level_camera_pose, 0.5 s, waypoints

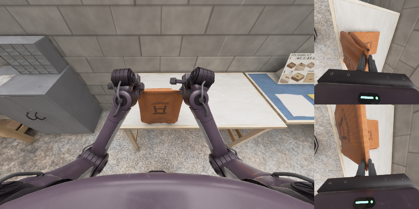R 134 414 413, -12 84 53, -1 -53 85, 9. L -96 415 412, 11 84 53, 0 -53 85, 9. Base. Head 0 52. Camera 770, 0 79 61, 100 0 0
R534604353488584553499447585009 L476604353511584553500447585009 B500500500 E500500

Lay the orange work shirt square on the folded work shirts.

R533638389492595531499469595005 L476638389508595531500469595005 E499500
